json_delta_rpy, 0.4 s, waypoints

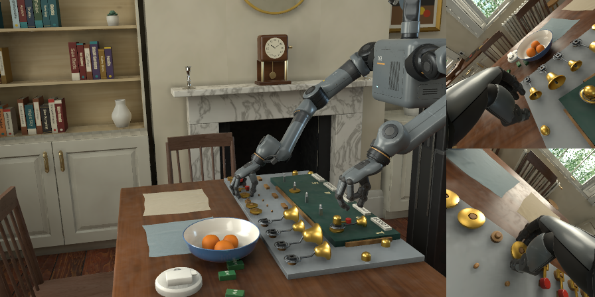R 678 -82 35, 2 1 -100, 100 4 2, 39, tips 16 20 124, 26 74 125, 6 76 125, -13 40 66. L 476 476 185, 0 0 -100, -100 -3 0, 29, tips 16 -24 123, 26 -70 124, 6 -70 124, -13 -40 66. Base. Camera 1011 1602 654, -14 -96 -24, -99 15 -3

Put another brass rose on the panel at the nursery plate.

{"right": {"position": {"x": 1.0, "y": -0.3, "z": 7.9}, "rotation": {"roll": -0.1, "pitch": -0.2, "yaw": 0.0}, "grip": 0.22, "thumb": {"thumb_x": 1.0, "thumb_y": 13.8, "thumb_z": -1.9}, "index": {"index_x": 0.0, "index_y": -5.4, "index_z": -0.8}, "middle": {"middle_x": 0.0, "middle_y": -6.2, "middle_z": -0.9}, "ring": {"ring_x": 0.0, "ring_y": 0.0, "ring_z": -4.3}}, "left": {"position": {"x": 0.5, "y": 0.1, "z": -0.3}, "grip": 0.30, "thumb": {"thumb_x": 0.1, "thumb_y": 0.2, "thumb_z": 0.0}, "index": {"index_x": -0.3, "index_y": -0.1, "index_z": 0.0}, "middle": {"middle_x": 0.0, "middle_y": -0.1, "middle_z": 0.0}, "ring": {"ring_x": -0.1, "ring_y": 0.0, "ring_z": -0.4}}}
